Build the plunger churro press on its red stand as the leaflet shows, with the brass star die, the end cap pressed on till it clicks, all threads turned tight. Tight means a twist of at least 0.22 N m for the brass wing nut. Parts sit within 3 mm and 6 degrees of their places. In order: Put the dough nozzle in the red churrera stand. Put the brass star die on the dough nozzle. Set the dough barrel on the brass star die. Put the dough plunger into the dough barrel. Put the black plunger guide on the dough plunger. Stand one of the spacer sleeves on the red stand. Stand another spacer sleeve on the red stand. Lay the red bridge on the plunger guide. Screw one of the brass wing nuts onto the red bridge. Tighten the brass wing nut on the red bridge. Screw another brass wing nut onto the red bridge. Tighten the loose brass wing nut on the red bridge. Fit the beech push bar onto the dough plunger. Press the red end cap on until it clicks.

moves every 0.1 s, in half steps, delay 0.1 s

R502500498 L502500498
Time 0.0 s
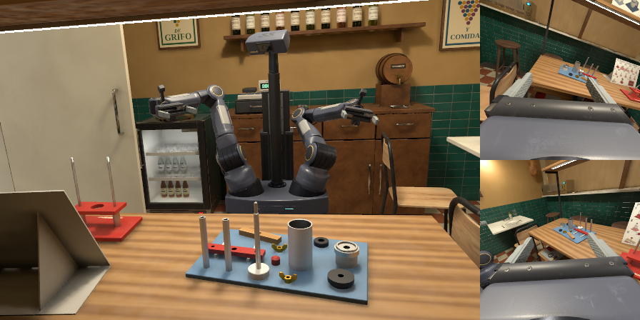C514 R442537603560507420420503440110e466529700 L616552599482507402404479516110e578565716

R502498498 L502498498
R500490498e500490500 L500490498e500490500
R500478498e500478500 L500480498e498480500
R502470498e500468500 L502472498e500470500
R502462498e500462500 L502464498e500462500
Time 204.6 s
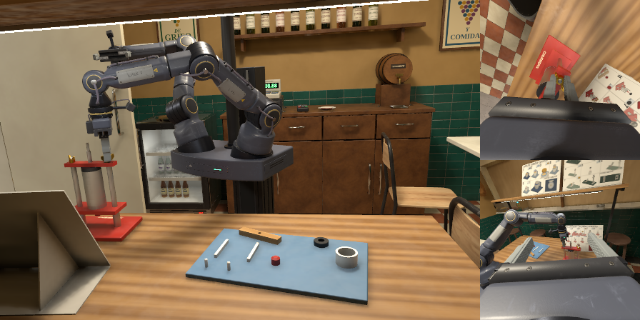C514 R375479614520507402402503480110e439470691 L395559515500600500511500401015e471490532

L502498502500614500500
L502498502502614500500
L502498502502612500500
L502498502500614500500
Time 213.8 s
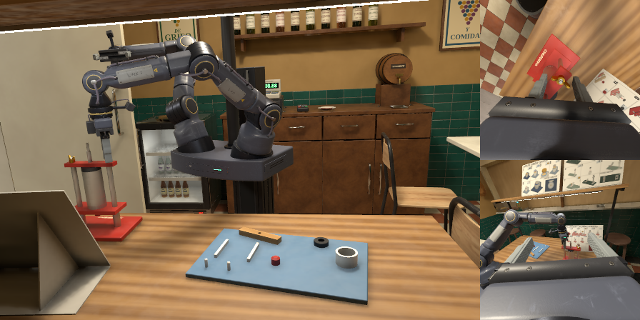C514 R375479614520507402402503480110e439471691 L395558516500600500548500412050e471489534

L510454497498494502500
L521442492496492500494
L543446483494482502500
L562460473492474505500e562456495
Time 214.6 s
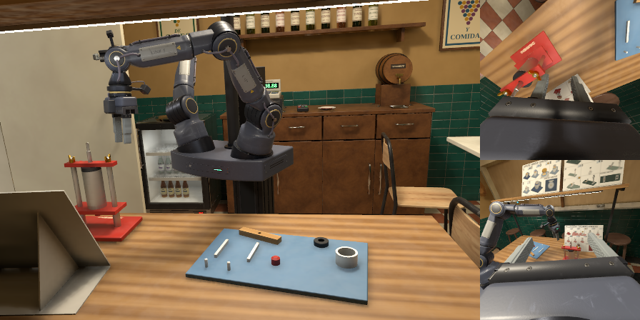C514 R375479614520507402402503480110e439471691 L415545507494599489574497433044e492473535

L576508472495466514500
L574512472497466516500
L570516473499468518500
L572520472502468520500
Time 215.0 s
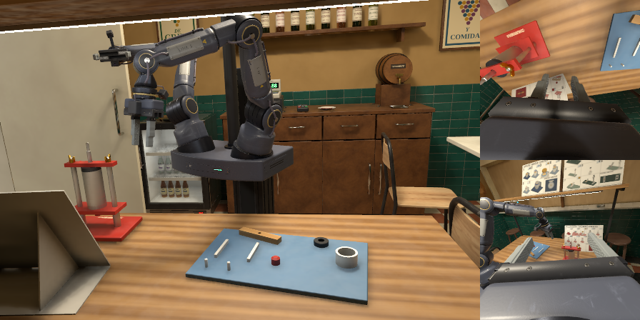C514 R375479614520507402402503480110e439471691 L430548500485598484589506454044e508467538

L568520477504468520500
L568522477506468520500
L568524477510468521500
L565526479512470521500
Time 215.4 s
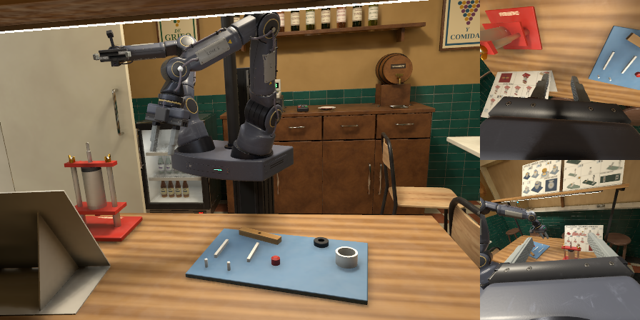C514 R375479614520507402402503480110e439471691 L445553495474595484595522477044e521464541

L563526481514472521500
L563528481516472521500
L561528481518474521500
L559528483519476519500
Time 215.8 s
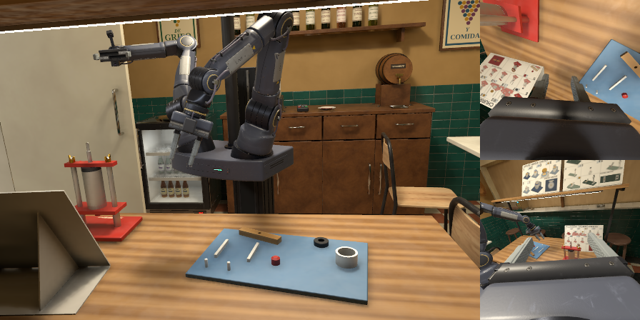C514 R375478614520507402402503480110e439471691 L458559491462592488592538501044e530465542

L557528486521476516500
L557530486525474516500
L557532486527476514500
L555532488527478514500
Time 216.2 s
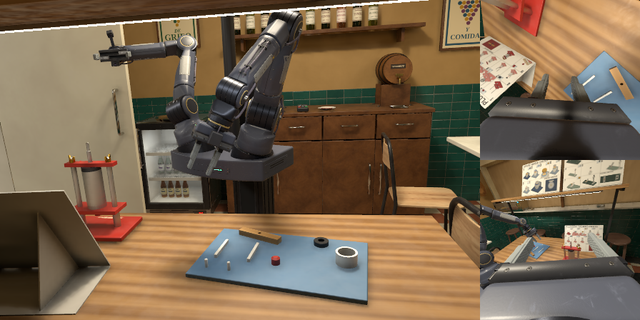C514 R375478614520507402402503480110e439471691 L470566488453588496585546525044e537468539

L553532490529480512500
L555532490531478510500
L553532490531480508500e526532470
L553534490533480506500
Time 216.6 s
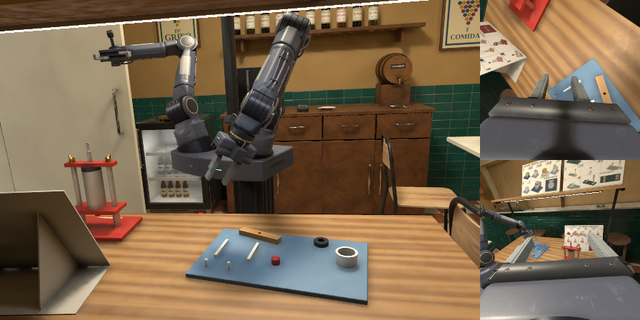C514 R375479614520507402402503480110e439471691 L481573485446584507576544548044e542473533

L552534492532482504500
L552534492534482501500
L550534494534484499500
L550534494536484497500
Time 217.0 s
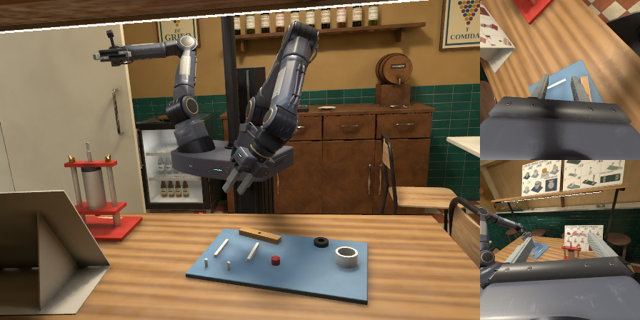C514 R376478614520507402402503480110e439471691 L492580483443580521568531567044e545481526

L548534494536486495500
L548538494534486493500
L552544494531486492500
L556552496529488492500
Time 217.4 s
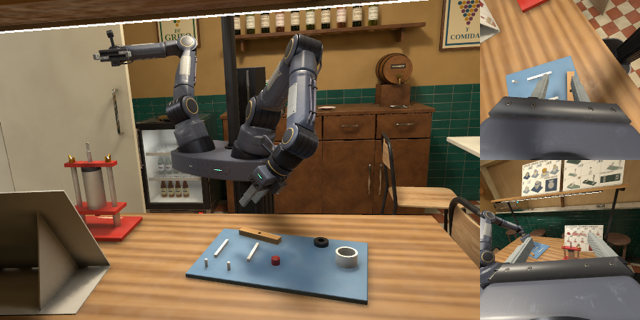C514 R376478614520507402402503480110e439471691 L503589481443575535560509579044e546491517

L556564498518494495500
L550570498508498497500
L530560504
L507540508
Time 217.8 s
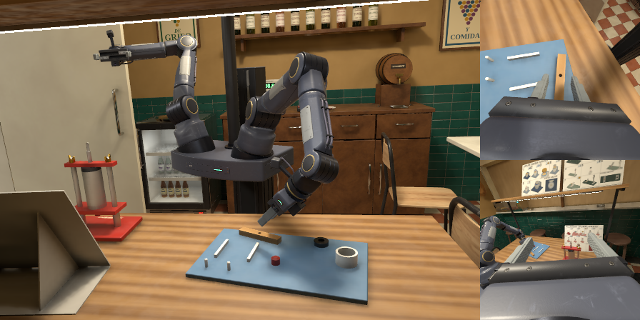C514 R376478613520507402402503480110e439471691 L513603481444573540558500581044e549503512

L499518508
L498504504
hold
hold
hold
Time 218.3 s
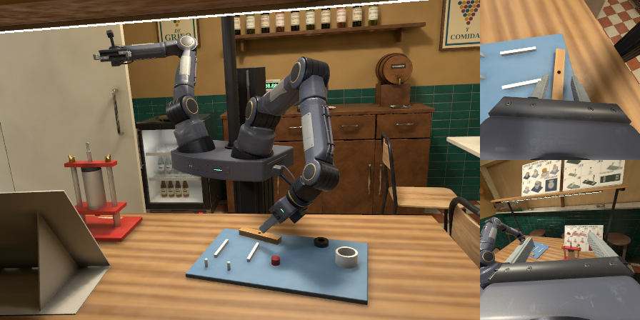C514 R376478614520507402402503480110e439471691 L512605482444573540558500581044e549504511

hold
L498498502
hold
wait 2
L492508505
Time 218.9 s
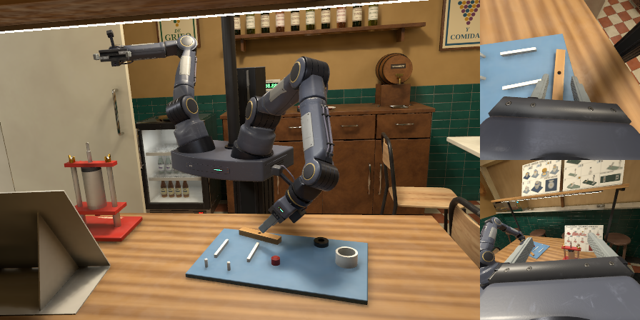C514 R376478614520507402402503480110e439471691 L512605482444573540558500581044e548504511

L483518509
L477524516
L475528518
L479524516
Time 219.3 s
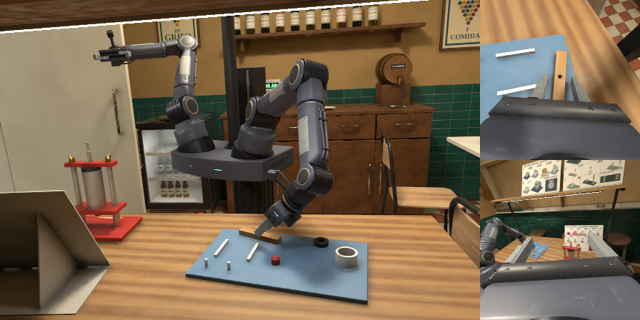C514 R376478614520507402402503480110e439471691 L508610484444573540558500581044e547506510

L485516511
hold
hold
hold
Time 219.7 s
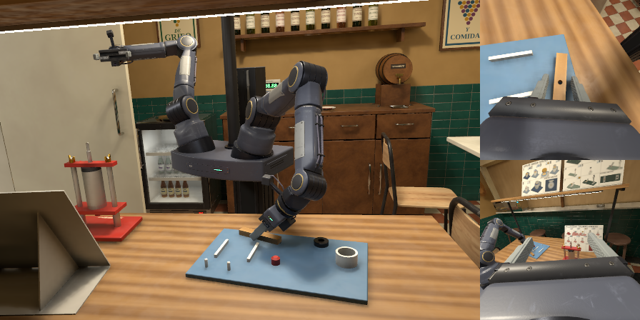C514 R376478614520507402402503480110e439471691 L506612486444573540558500581044e547507509

L500500502500500500460
L500500502500500500460
L500498502500500500460
hold
L500498502500500500464
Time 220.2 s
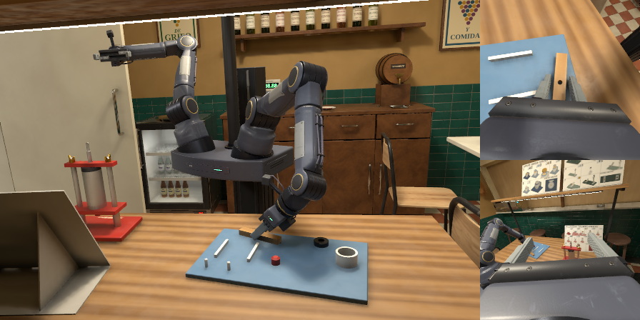C514 R376478614520507402402503480110e439471691 L506612486444573540558500581024e547507509

hold
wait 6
L500486500
L498468502
L481448510500498500500
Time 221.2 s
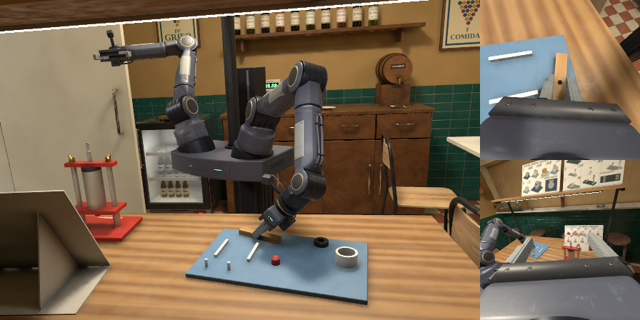C514 R376478613520507402402503480110e439471691 L506611486444573540558500581023e547505510

L459432517500496500500
L436426523500492500500
L420426528500490500500
L414430531500490500500e482442531
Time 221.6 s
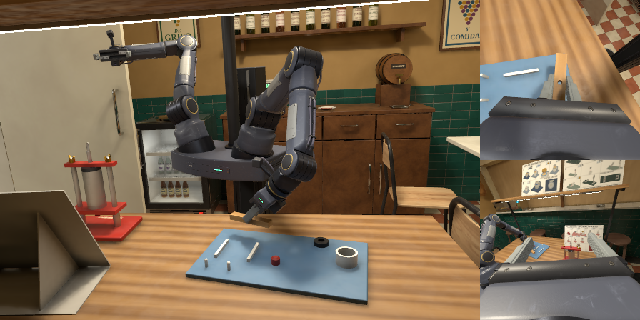C514 R376478614520507402402503480110e439471691 L495597489443573537555500584023e543492516

L410432531500490500500
L412434529500488502500
L412434527500488502500
L414432527500488500500
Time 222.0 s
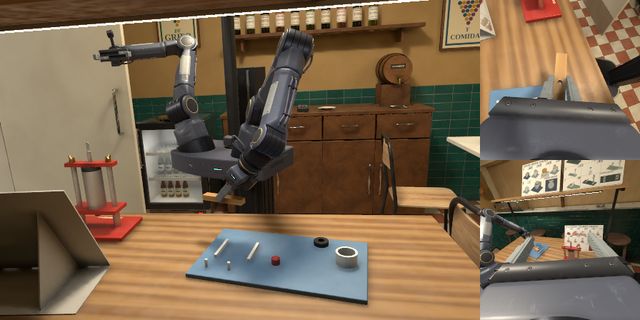C514 R375479614520507402402503480110e439470691 L476583496440573532547500588023e538481523

L414430525500490500500
L415430523500490502500
L413428523500488502500
L411428523500488500500
